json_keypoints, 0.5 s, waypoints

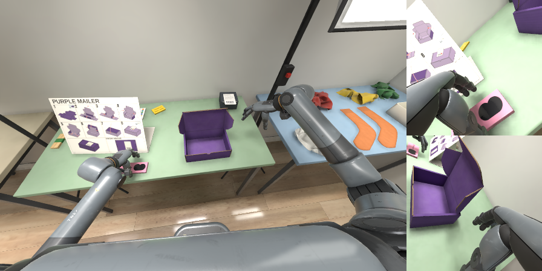R 572 -294 172, 0 0 -100, 68 73 0, 96, tips 17 -10 123, 29 104 124, 6 104 125, -18 103 121. L 447 320 44, 3 0 -100, -100 3 -3, 86, tips 17 4 124, 28 -98 125, 6 -99 125, -13 -40 66. Base. Head -4 52. Camera 125 -6 661, 61 -4 -79, -7 -100 0
{"right": {"points": [572.3, -293.9, 292.1, 533.1, -336.4, 172.0, 611.8, -251.2, 172.2], "thumb": [17.1, -10.2, 122.8], "index": [28.8, 103.6, 124.3], "middle": [5.6, 103.6, 124.8], "ring": [-17.7, 103.4, 121.1]}, "left": {"points": [444.1, 320.1, 163.7, 394.5, 321.8, 42.3, 500.2, 318.3, 45.2], "thumb": [16.6, 3.8, 124.5], "index": [28.2, -97.5, 125.2], "middle": [5.6, -99.4, 124.9], "ring": [-13.1, -40.1, 66.5]}, "base": [0.0, 0.0, 0.000], "head": [-0.072, 0.908]}

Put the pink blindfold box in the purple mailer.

{"right": {"points": [572.3, -293.9, 292.0, 533.3, -336.2, 171.9, 611.6, -251.4, 172.2], "thumb": [17.3, -9.6, 122.8], "index": [29.1, 103.5, 124.3], "ring": [-17.2, 103.7, 121.1]}, "left": {"points": [444.0, 318.3, 150.6, 399.4, 319.9, 29.3, 495.3, 316.7, 32.0], "thumb": [17.2, 4.0, 123.7], "index": [27.7, -95.5, 124.9], "middle": [5.6, -96.3, 124.9], "ring": [-13.2, -40.3, 66.9]}}
